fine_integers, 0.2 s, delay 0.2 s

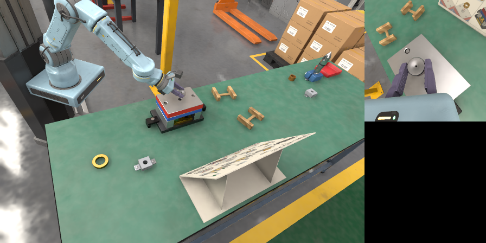R 745 -98 162, 81 19 -55, 22 -97 0, 34. Camera 855 -786 765, -8 66 -74, 96 26 13
74495,-9803,16211,-26604,-3038,-14335,3447

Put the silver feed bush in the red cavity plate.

74359,-9704,16031,-26547,-3015,-14330,2369
